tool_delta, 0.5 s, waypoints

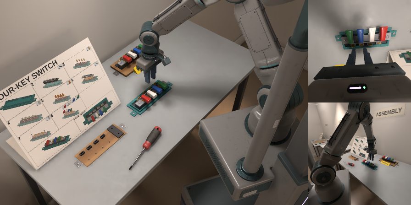R -9 993 1024, 0 100 0, -66 0 -75, 23. Base. Camera 1076, 0 75 67, 100 -1 0

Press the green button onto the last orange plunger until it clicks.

R499476524500500500477 B500500500
